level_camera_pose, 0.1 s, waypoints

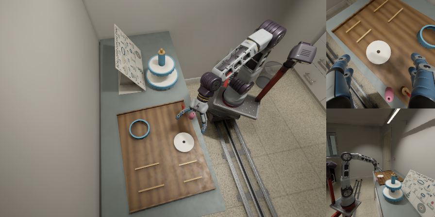R 148 855 401, -31 82 -48, -85 0 53, 126, tips 18 -77 145, 18 77 145, -18 77 145, -18 -77 145. Base. Camera 1001, 0 87 50, 100 1 0
R537714350469582452415500553126t500500500i500500500m500500500r500500500 B500500500

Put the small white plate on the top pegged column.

R533725340473581448411500546126i500501500m500501500r500499500
